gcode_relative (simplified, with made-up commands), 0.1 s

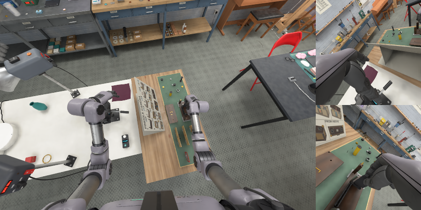R 545 -265 104, 4 -1 -100, 98 21 3, 0, tips 15 41 124, 21 54 125, 5 54 125, -12 43 56, -28 40 51. L 481 270 319, 0 0 -100, -94 34 0, 96, tips 15 12 123, 26 -105 124, 5 -106 125, -16 -106 122, -40 -102 103. Base. Head -3 69. Camera 216 -3 939, 36 -2 -93, -5 -100 0

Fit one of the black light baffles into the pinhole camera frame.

T1 G91 G1 X0.4 Y-0.2 Z-2.4
